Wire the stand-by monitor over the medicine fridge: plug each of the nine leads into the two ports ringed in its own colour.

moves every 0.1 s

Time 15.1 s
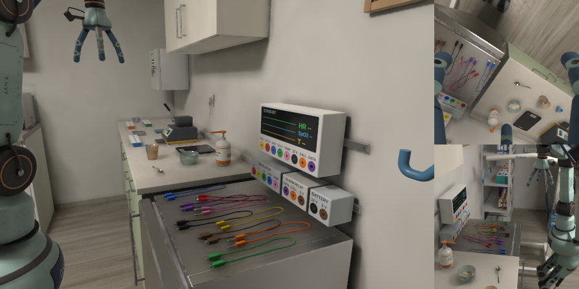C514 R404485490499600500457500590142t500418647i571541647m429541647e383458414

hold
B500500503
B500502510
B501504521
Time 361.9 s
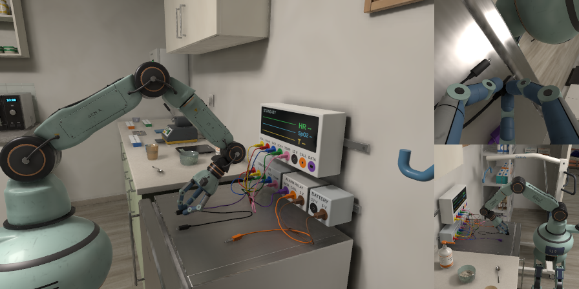C514 R472606461434571475438467571008t500486646i507504644m489508646e452502462

R511471497490517484500
R521478496488522480500
R527485495489525479500t500504498i499499500m502494498
R529489494490526479500t500505497i498499499m504493497
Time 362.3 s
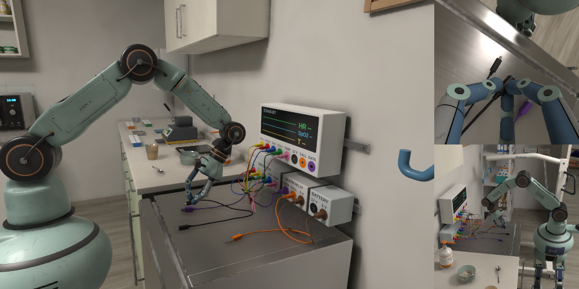C514 R482596460451585482463498593008t500486646i507504644m489507646e445491457

R529492494491526480500t500506497i497498498m505493497
R527493495493526481500t500507496i496498497m506493496
R523495496496522484500t500508496i496498497m507492495
R519497496497518488500t500509495i496498497m509491494
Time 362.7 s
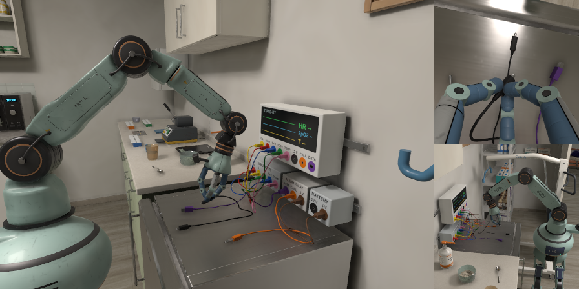C514 R493593458468594488499512599005t500486646i503502642m489508646e442487453

R522497495498521487500t500506498i500500501m505493497
R526496495499525484500i501500501
R529496494500529483500m505492496
R530497494501530484500t500506497
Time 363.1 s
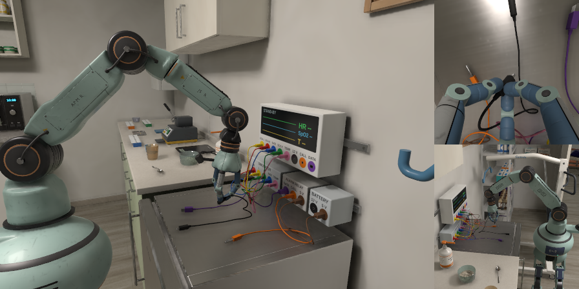C514 R505592455487599495540510591005t500486646i504502642m489508646e441484450

R530498494503531484500t500507496i498499499m507491495
R530498494504532484500t500508495i497499498m508490494
R530499494506532485500t500509496
R530500494508532486500
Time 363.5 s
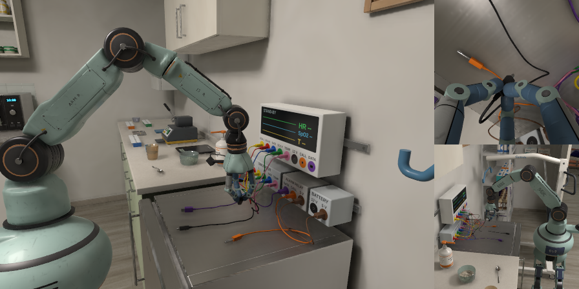C514 R520592453510599503579490561004t500487646i503502642m489508646e441483446

R529501494510531487500
R529501494512530487500
R526501495512527489500
R521502496511523491500
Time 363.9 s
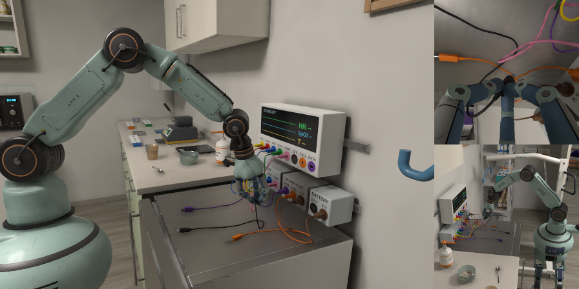C514 R531592451527596510593471524004t500487646i503502641m489508646e442483443

R520502496511521492500
R520502496511520493500
R524503497514522492500m508489494
R527503496518524491500
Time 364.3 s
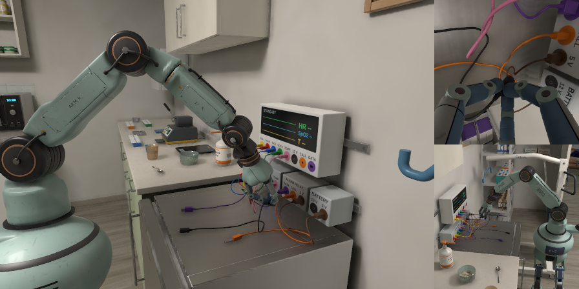C514 R543593450545588517589459481004t500487646i503502641m489508646e445485441

R527504496519524491500
R525503496517521492500
R524503497516518493500t500509495i499500500
R523504498515515494500
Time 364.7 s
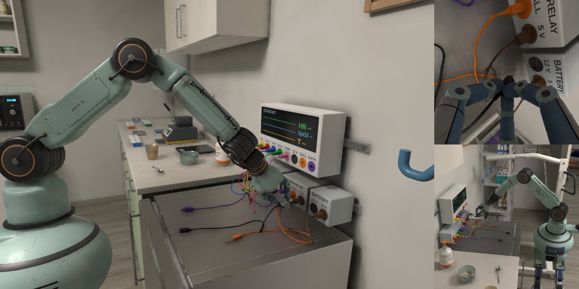C514 R554594448560577522573460444004t500487646i503502641m489508646e449490438

R524507501514512494500
R525507503512508493500
R522508503508505495500t500508496i501501501m507489494
R517507502503502497500i499500500m508488493
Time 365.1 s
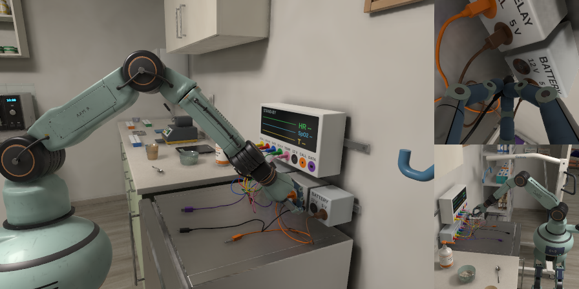C514 R564598448567570525563464431004t500487646i503502642m489507646e455497437

R509505501t500507496i501502501m507489494
Rt500506497i503502502m505491496
hold
Rt500505498i502500501m504494497
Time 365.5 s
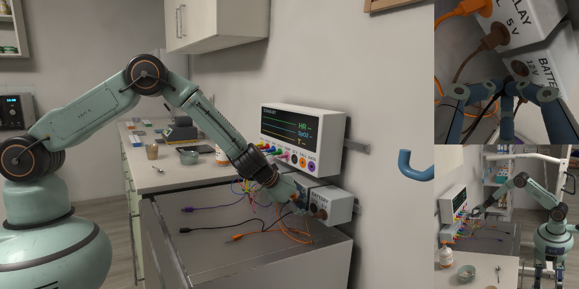C514 R565599448568569525563463431006t500486646i505504643m489507646e457499437

Rt500504498i502500500m503495497
hold
hold
Ri501500501
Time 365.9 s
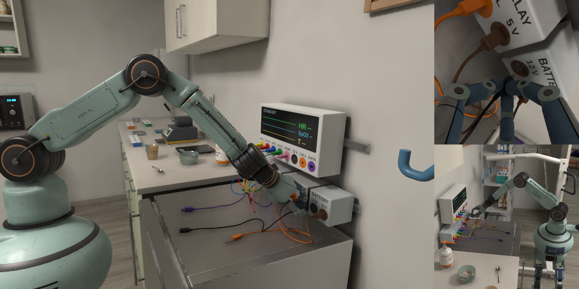C514 R565599449568569525563463431008t500486646i506504643m488508646e457499437

R502500501
R506500502
R508500503
R508499503
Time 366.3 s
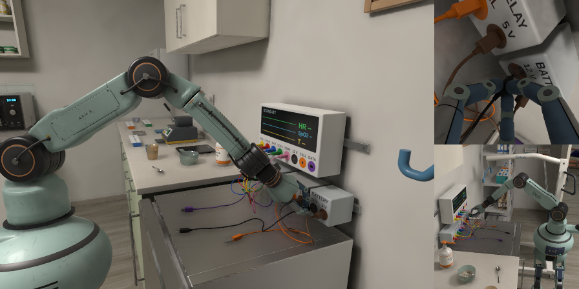C514 R567599449568569525563463431008t500486646i507504644m488508646e458501437

R507499502
R505501501
R504502500
R503502500
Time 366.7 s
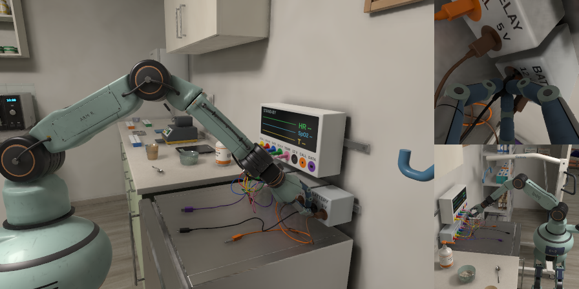C514 R570599450568569525563463431008t500486646i507504644m488508646e459503437

R503501500
R502500501i499500499
Rt500505498i498499499m505494497
Rt500506497i497498498m507493496
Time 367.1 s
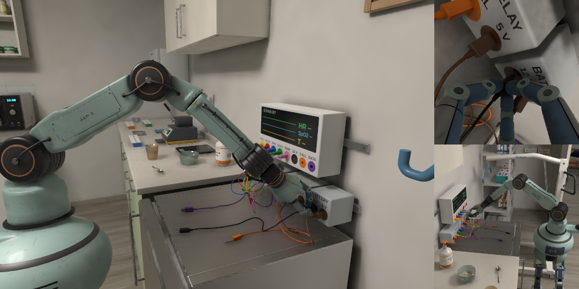C514 R570599450568569525563463431007t500486646i506503643m488507646e459503437

Rt500507497i496498498m508492496
Rt500508496i496498497m509491495
Rt500509496i496498497m509491494
Ri497498498
Rm509490494
R501500502t499510495m510490493
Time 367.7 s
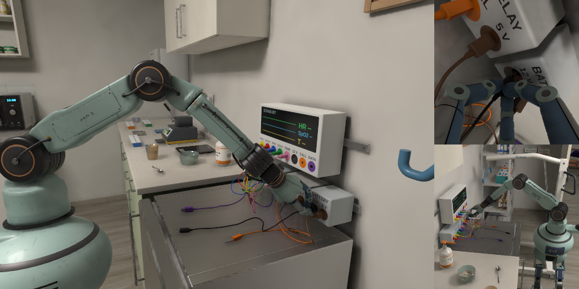C514 R570599450568569525563463431004t500486645i503502641m489507646e459503437

Ri497498498
hold
hold
R502500500i497499499
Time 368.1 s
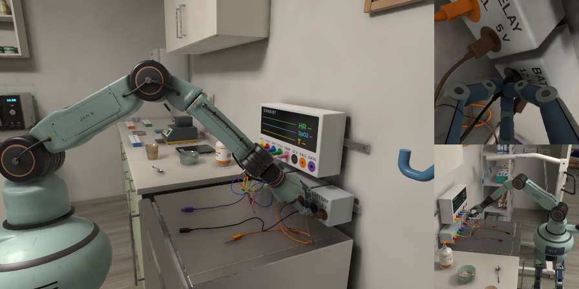C514 R570599450568569525563463431004t500486645i503502641m489507646e459503437

R503500499
hold
R502501501
R502501502
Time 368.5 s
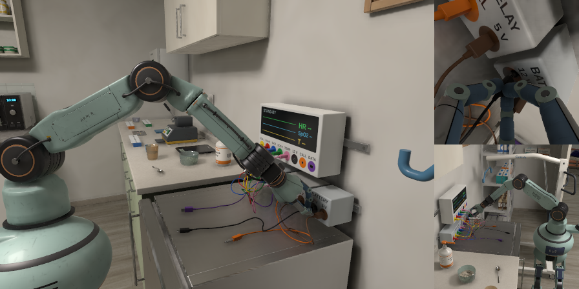C514 R570599450568569525563463431004t500487645i502501641m489507646e459503437

R501501503
R502501502
Rt499510495i499499499m510489492
R503501501
